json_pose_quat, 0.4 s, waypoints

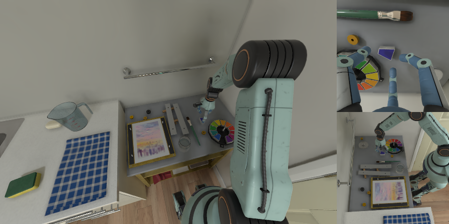R 468 -170 66, 1 0 -100, 88 -47 1, 58, tips 0 -62 147, 22 12 147, -21 13 146. Base. Camera 46 191 700, 61 -16 -78, -25 -97 0
{"arm": {"position": [0.468, -0.170, 0.066], "rotation": [0.001, 0.856, 0.517, 0.004], "gripper": 0.058, "thumb": [0.000, -0.062, 0.147], "index": [0.022, 0.012, 0.147], "middle": [-0.021, 0.013, 0.146]}, "base": [0.000, 0.000, 0.000]}

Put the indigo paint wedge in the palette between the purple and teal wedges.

{"arm": {"position": [0.471, -0.171, 0.056], "rotation": [0.002, 0.793, 0.609, 0.003], "gripper": 0.060, "index": [0.022, 0.014, 0.148], "middle": [-0.020, 0.013, 0.147]}}
